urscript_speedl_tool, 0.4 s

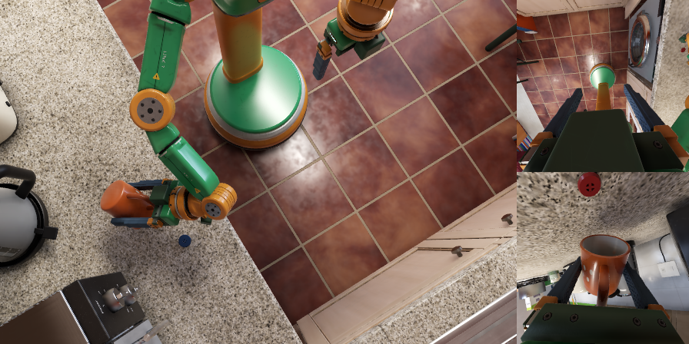R -272 991 82, -88 47 2, -21 -35 -91, 70. L 136 741 296, 0 100 0, -85 0 -52, 80. Camera 1972, 0 99 15, 100 0 0

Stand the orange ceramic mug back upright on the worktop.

speedl(in_tool([-0.023, -0.002, -0.026, 0.15, 0.89, 0.25]), a=5) # right
rq_move(64) # right
speedl(in_tool([0.000, 0.000, 0.000, 0.00, 0.00, 0.00]), a=5) # left
rq_move(0) # left
